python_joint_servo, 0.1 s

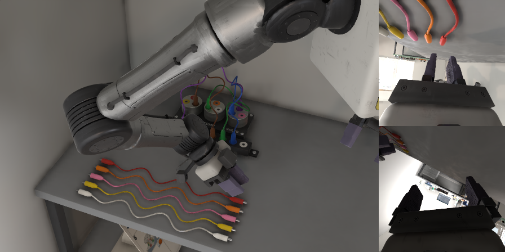R joints -31 5 -15 124 41 -103 33, 126 -67 983, -36 61 -71, -31 -79 -52, 94. L joints 19 54 -79 99 95 -53 72, 185 216 897, -47 -56 -68, 77 -64 0, 25. Torso joints 681. Base. Camera -582 568 1827, 71 -22 -66, -29 -96 0
right.servo_j([-0.545, 0.083, -0.253, 2.160, 0.710, -1.792, 0.568])
right.gripper.move(0.094)
left.servo_j([0.330, 0.938, -1.376, 1.725, 1.660, -0.919, 1.255])
left.gripper.move(0.025)
torso.move(0.681)
base.move(0.000, 0.000, 0.000)

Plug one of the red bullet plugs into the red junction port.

left.servo_j([0.314, 0.910, -1.375, 1.666, 1.668, -0.912, 1.214])
left.gripper.move(0.024)
